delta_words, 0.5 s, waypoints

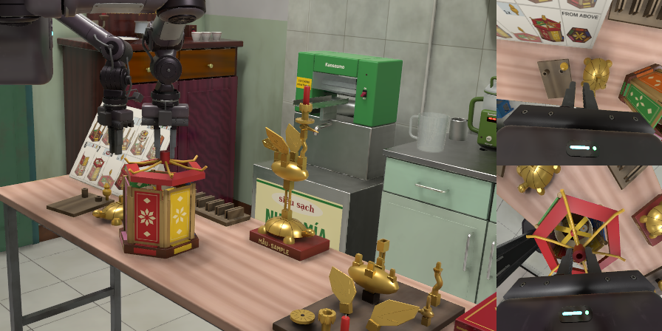R -188 389 1505, 0 100 0, 99 0 12, 24. L -362 453 1766, 0 100 0, 74 0 -68, 14. Base. Camera 1392, 1 26 96, 100 -4 0

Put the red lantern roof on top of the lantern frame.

R left 17 away 15 ccw 1 close 6 L near 1 tipaway 0 B500500500
